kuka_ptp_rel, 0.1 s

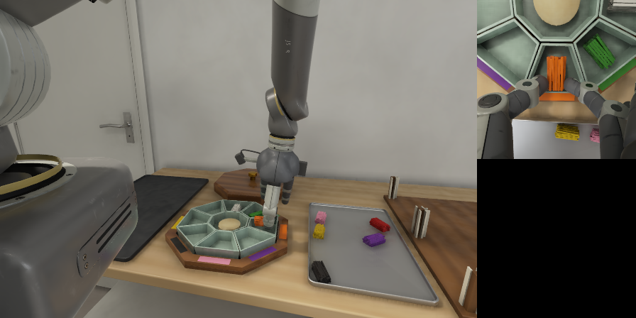R joints 71 47 33 112 -43 40 -13, 435 -306 878, 3 12 -99, 97 -25 0, 19, tips 0 -23 176, 30 111 168, 0 20 179, -30 108 170. Torso joints 833. Base. Camera -155 -222 1193, 96 -1 -27, -2 -100 -2

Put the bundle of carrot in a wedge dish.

PTP_REL {A1 -0.23, A2 0.32, A3 -0.24, A4 -0.13, A5 -0.11, A6 -0.25, A7 0.20}
GRIP(5.1)
